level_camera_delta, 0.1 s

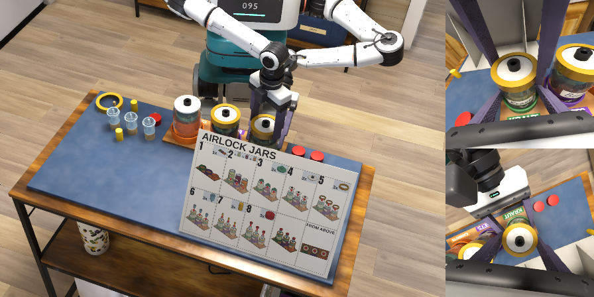R 172 1166 1192, 0 100 0, 62 0 -78, 89. L 177 1240 1204, -26 64 -72, -94 0 34, 89. Base. Camera 1318, 3 73 68, 100 -4 0

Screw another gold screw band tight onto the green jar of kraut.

R501501501500552500487 L500500500500500500487 B500500500
